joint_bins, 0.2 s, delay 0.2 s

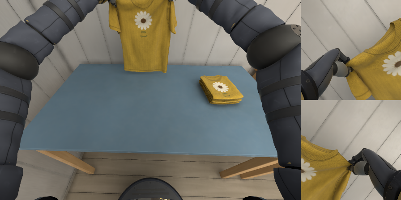R joints 107 13 -82 51 37 -48 55, 828 -90 434, 71 0 -71, 71 0 71, 0, tips 14 46 124, 23 53 126, 4 45 124, -13 47 122, -28 49 110. L joints 101 23 -75 58 35 -47 50, 829 164 412, 71 0 -71, -71 0 -71, 0, tips 10 -44 123, 22 -48 125, 4 -54 129, -12 -47 122, -28 -88 110. Torso joints 594. Base. Head 0 48. Camera 129 0 504, 67 0 -74, 0 -100 0

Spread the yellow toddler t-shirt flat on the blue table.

125 133 128 140 124 123 134 0 128 128 128 128 128 128 128 128 128 128 128 128 128 128 128 125 132 128 138 124 124 133 0 128 128 128 128 128 128 128 128 128 128 128 128 128 128 128 128 128 128 128 128 128
